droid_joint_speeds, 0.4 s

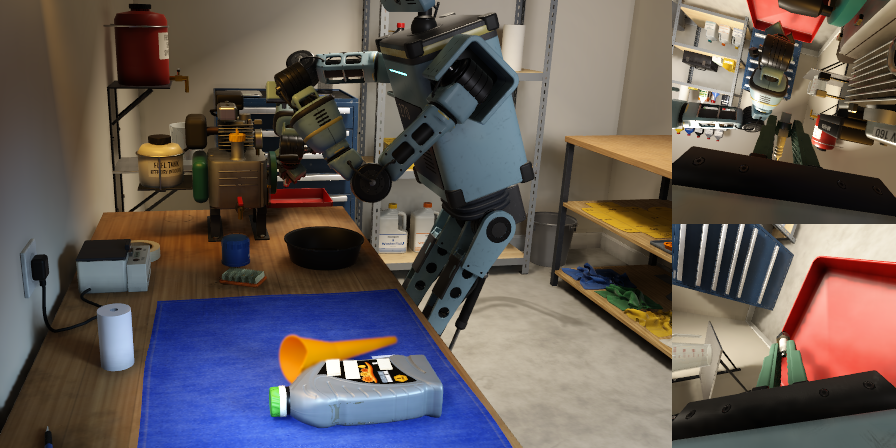R joints 110 26 -133 103 -106 99 -132, 411 -320 841, -3 -77 -64, -59 53 -61, 10. L joints 60 5 -16 109 80 -91 150, 458 -8 1127, -1 -94 -35, 100 -1 0, 22. Torso joints 461. Base. Camera 685 1890 1353, -19 -94 -29, -98 19 2

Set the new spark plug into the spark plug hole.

[-0.08, -0.03, -0.02, -0.07, -0.06, -0.05, 0.00, 1.00, 0.00, 0.00, 0.00, 0.00, 0.00, 0.00, 0.00, 1.00, 0.000, 0.000, 0.000, 0.000]
